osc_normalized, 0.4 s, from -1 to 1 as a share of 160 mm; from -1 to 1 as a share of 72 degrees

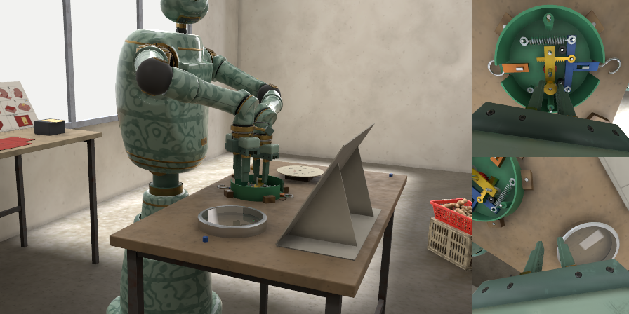R 369 -311 106, -1 0 -100, 76 -66 0, 27. L 381 -88 47, -1 0 -100, -92 40 0, 23. Base. Camera 707 -1673 458, -25 95 -21, 97 26 2

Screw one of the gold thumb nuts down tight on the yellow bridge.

[0.000, 0.000, 0.000, 0.000, 0.000, 0.000, 0.50, -0.001, 0.000, 0.000, -0.002, -0.008, -0.705, 0.71, 0.000, 0.000, 0.000]
